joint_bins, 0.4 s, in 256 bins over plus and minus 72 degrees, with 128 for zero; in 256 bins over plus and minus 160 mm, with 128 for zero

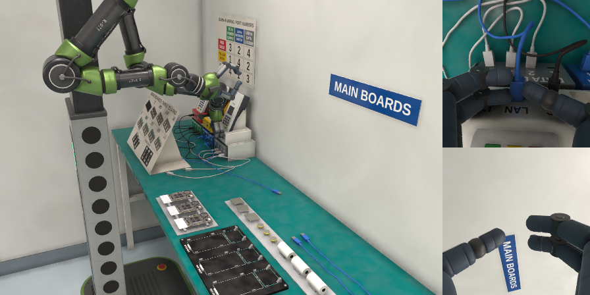R joints 1 -51 142 -2 -30 2, 389 -231 1263, 98 -4 19, -19 1 98, 21, tips 0 -20 129, 12 18 131, -12 19 131. L joints -19 2 79 -36 -89 -72, 461 156 895, 4 -6 -100, 8 100 -5, 8, tips 0 14 128, 12 -12 130, -12 -11 130. Torso joints 843. Base. Camera -221 -1462 1557, 37 85 -38, 92 -40 0

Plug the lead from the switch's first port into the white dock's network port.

128 128 128 128 128 128 42 128 128 128 128 128 128 128 128 128 128 128 128 128 128 128 27 128 139 133 128 118 132 128 119 132 128 128 128 128
